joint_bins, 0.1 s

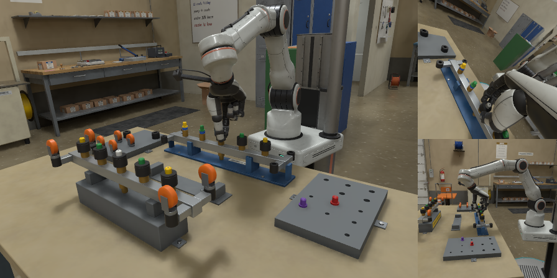R joints -23 26 81 -66 139 107, 525 121 104, -1 -1 -100, -74 -67 1, 21, tips 18 46 176, 34 87 178, 9 90 178, -14 61 80, -31 59 72. Torso joints 404. Base. Camera 1085 815 402, -56 -76 -33, -79 61 -5

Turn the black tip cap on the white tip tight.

129 129 127 130 128 130 12 128 128 128 128 128 128 128 128 128 128 128 128 128 128 128 128 128 128 128
